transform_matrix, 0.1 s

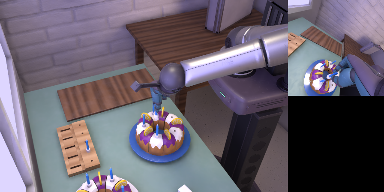R 399 68 235, 1 1 -100, -8 -100 -1, 0, tips 15 35 124, 16 55 126, 6 43 71, -10 40 63, -22 40 58. Base. Camera 658 795 945, -21 -73 -65, -96 29 0
matrix: 0.996 -0.085 0.006 0.399 -0.085 -0.996 0.006 0.068 0.006 -0.007 -1.000 0.235; gripper: 0.000; thumb: 0.015 0.035 0.124; index: 0.016 0.055 0.126; middle: 0.006 0.043 0.071; ring: -0.010 0.040 0.063; little: -0.022 0.040 0.058
base: 0.000 0.000 0.000

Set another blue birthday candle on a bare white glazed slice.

matrix: 0.977 -0.214 0.004 0.337 -0.214 -0.977 -0.004 0.069 0.004 0.003 -1.000 0.223; thumb: 0.015 0.038 0.124; index: 0.016 0.052 0.126; middle: 0.006 0.043 0.072; little: -0.021 0.040 0.058
